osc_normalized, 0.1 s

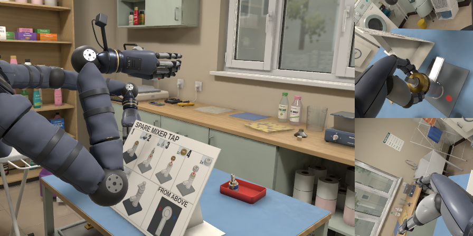R 521 -141 504, 79 60 10, 61 -78 -16, 96, tips 15 -12 123, 21 106 124, 4 106 125, -13 107 122, -28 104 102. L 557 204 143, 1 0 -100, 33 95 0, 42, tips 16 -18 124, 24 -76 125, 6 -74 125, -10 -43 56, -22 -42 51. Base. Camera 81 -1023 527, 49 85 -21, 87 -49 3

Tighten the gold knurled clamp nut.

[0.000, 0.000, 0.000, 0.000, 0.000, 0.000, -1.00, 0.000, 0.000, 0.000, 0.000, 0.000, 0.000, 0.000, 0.000, 0.000, 0.000, 0.000, 0.000, 0.000, 0.000, 0.000, -0.007, 0.002, 0.003, -0.001, 0.001, -0.026, 0.47, 0.022, 0.103, 0.043, 0.006, -0.056, 0.013, -0.003, -0.047, 0.016, 0.000, 0.000, 0.000, 0.000, 0.000, 0.000, 0.000, 0.000, 0.000]
